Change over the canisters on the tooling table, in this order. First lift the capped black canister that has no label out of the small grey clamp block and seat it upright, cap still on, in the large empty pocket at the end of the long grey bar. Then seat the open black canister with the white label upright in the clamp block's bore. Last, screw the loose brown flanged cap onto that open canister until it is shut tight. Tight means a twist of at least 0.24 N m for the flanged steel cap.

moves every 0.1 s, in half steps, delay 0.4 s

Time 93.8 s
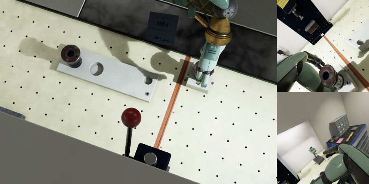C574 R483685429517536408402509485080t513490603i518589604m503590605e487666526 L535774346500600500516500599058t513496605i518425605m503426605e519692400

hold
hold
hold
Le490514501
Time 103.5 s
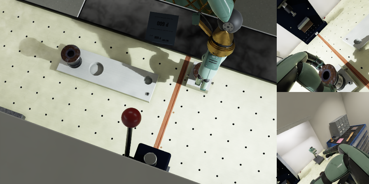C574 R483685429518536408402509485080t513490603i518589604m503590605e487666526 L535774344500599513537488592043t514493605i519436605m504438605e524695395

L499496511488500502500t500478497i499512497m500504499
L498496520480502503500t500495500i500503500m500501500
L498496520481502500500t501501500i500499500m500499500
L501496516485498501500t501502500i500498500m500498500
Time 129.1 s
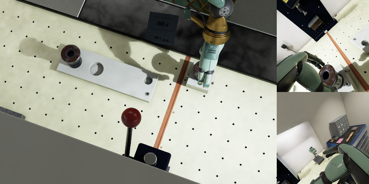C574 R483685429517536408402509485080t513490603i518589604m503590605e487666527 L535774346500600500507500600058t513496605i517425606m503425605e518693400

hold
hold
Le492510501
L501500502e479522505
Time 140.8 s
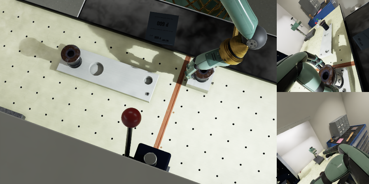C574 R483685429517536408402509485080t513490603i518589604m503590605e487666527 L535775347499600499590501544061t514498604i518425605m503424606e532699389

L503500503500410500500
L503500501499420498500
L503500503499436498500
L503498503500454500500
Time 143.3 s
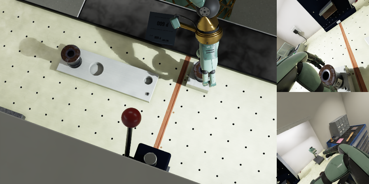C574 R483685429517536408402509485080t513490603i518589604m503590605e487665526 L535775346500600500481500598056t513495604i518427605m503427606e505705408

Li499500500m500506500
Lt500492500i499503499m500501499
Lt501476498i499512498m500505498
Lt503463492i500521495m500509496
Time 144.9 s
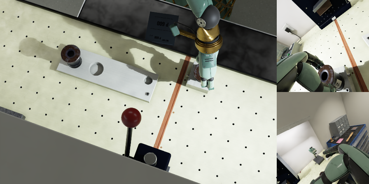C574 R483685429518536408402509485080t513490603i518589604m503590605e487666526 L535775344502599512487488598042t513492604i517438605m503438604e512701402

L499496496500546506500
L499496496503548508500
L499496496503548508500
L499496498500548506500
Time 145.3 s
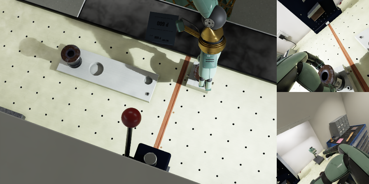C574 R483685429518536408402509485080t513490603i518589604m503590605e487666526 L535775344502599512503488599042t513493604i518438605m504438604e514700400

L497496499500550506500
L497496499503550508500t496460488m500509498
L496494499503548508500e527516480
L496494501500540506500
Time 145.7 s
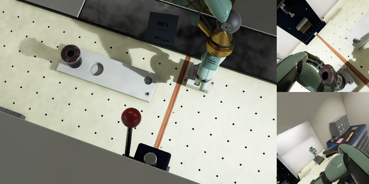C574 R483685429518536408402509485080t513490603i518589604m503590605e487666526 L535775343502599513537487592042t517493604i518438605m503439604e521698395

L498496501499530504500t492460488
hold
L496494501500508500500t491460488m502508498
hold
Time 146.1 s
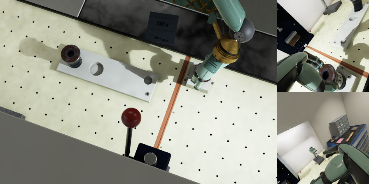C574 R483685429517536408402509485080t513490603i518589604m503590605e487666526 L535775343502599513569489571041t520492604i518437605m502439605e529701390

Lt490460488
L496496501501506502500
L494496502500520500500
L492496501499538498500
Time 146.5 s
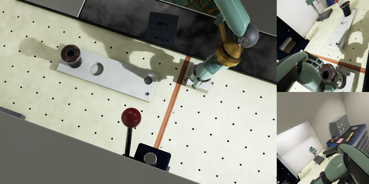C574 R483685429517536408402509485080t513490603i518589604m503590605e487666526 L535775343502599513576490565041t519492604i518437605m502439605e530701390

L492496503501548502500
L494494502502548506500t493461488m501510497
L496494501501532504500
hold
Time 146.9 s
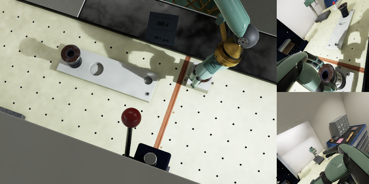C574 R483685429517536408402509485080t513490603i518589604m503590605e487666526 L534775344503599512579490560041t516491604i518437605m503438605e530701389

L494494502500508500500
hold
hold
L499496511491502503500t496468492i500519495m501508498
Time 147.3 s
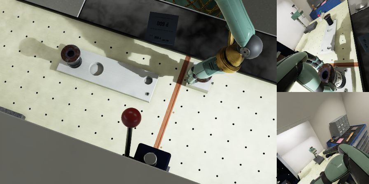C574 R483685428518536408402509485080t513490603i518589604m503590605e487666526 L534775344504599512593492536040t515491604i518437605m503438605e535704387

L504496520483502506500t497488499i500507499m500503499
L507496521485502505500t503502500i499499500m500501500e494484506
L509496520489500504500t506504501i499498500m500500499e495492504
Lt504503500i499498500m500498500
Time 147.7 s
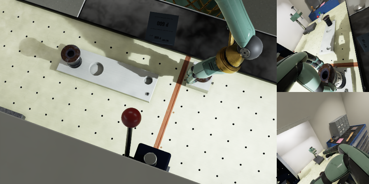C574 R483685429517536408402509485080t513490603i518589604m503590605e487666526 L534775344504599511593493535040t513491604i518437605m503438605e535703387

L503494509498500501500t502503500i499497500m500497500
L499494504t500507500i499489500m500487500
L499492503t499508500i500487499m500484499
L499482503t499503500i500491500m500485499
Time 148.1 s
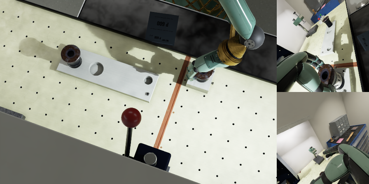C574 R483685428518536408402509485080t513490603i518589604m503590605e487666527 L535775346500600500593500536047t513495604i518434605m503436605e534699389

L501466504t499499500i500498500m500496500
L504446513t499497500m500502500
L504432526
L508434542e482460529
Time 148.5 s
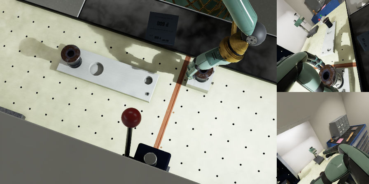C574 R483685429518536408402509485080t513490603i518589604m503590605e487666527 L535773347500600500593500536067t514502604i518422605m503422605e534698389

L509442552m500501500e482464529
L506458544e487474523
L506472530
hold
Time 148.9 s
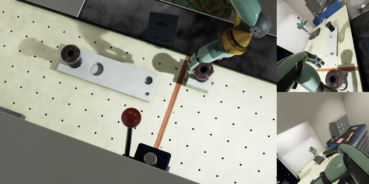C574 R483685428517536408402509485080t513490603i518589604m503590605e487666527 L535761350500600500593500536065t513500604i518422605m503421605e531689395

L501498504
hold
hold
hold
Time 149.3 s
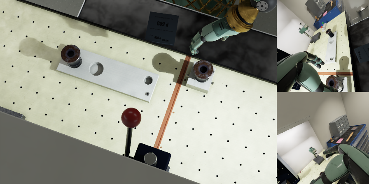C574 R483685429517536408402509485080t513490603i518589604m503590605e487666526 L537753358500600499593500536065t513500604i518422605m503422605e529684399

hold
hold
L501498504
hold
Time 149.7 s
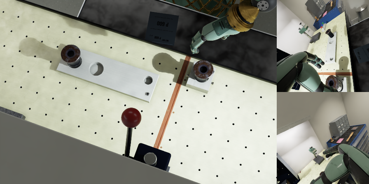C574 R483685428518536408402509485080t513490603i518589604m503590605e487666527 L537753358500600500593500536065t513500604i518422605m503422605e529684399

hold
hold
hold
hold
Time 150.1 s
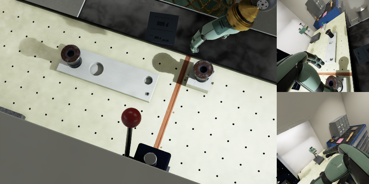C574 R483685429517536408402509485080t513490603i518589604m503590605e487666527 L537753358500600500593500536065t513500604i518422605m503422605e529684399

hold
hold
hold
hold
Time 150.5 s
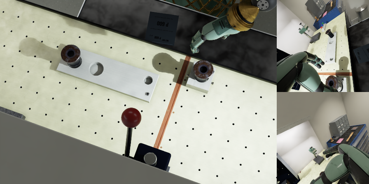C574 R483685429517536408402509485080t513490603i518589604m503590605e487666527 L537753358500600500593500536065t513500604i518422605m503422605e529684399

hold
hold
hold
hold
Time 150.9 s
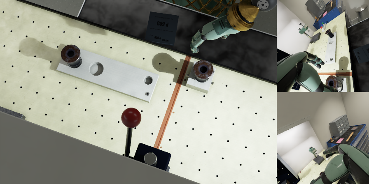C574 R483685429517536408402509485080t513490603i518589604m503590605e487666527 L537753358500600500593500536065t513500604i518422605m503422605e529684399

done
